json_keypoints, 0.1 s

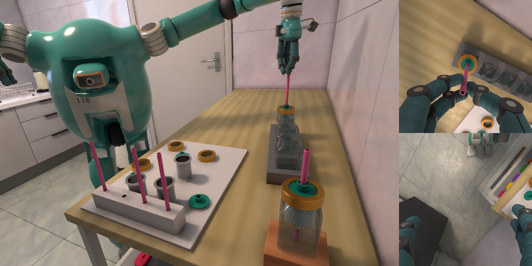R 395 -193 303, 0 0 -100, 0 100 0, 126, tips 0 -75 146, 12 74 147, -12 74 147. L 359 625 243, -6 5 -100, 98 -18 -7, 0, tips 0 7 145, 12 -10 146, -12 -3 145. Base. Camera 981 178 337, -90 20 -38, 25 96 -8
{"right": {"points": [394.6, -193.4, 422.5, 394.5, -266.3, 302.5, 394.6, -120.2, 302.6], "thumb": [0.0, -74.9, 145.6], "index": [11.5, 73.6, 146.7], "middle": [-11.5, 73.6, 146.7]}, "left": {"points": [366.5, 618.8, 362.7, 368.8, 623.4, 242.4, 349.1, 627.1, 243.9], "thumb": [0.0, 7.1, 144.6], "index": [11.5, -10.0, 145.9], "middle": [-11.5, -3.4, 145.0]}, "base": [0.0, 0.0, 0.000]}

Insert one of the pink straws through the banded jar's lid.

{"right": {"points": [394.6, -193.4, 422.5, 394.7, -266.3, 302.4, 394.7, -120.2, 302.6]}, "left": {"points": [366.4, 618.9, 332.8, 368.8, 623.4, 212.4, 349.2, 627.0, 213.9], "thumb": [0.0, 3.4, 142.8], "index": [11.5, -3.7, 143.4], "middle": [-11.5, -2.1, 144.6]}}
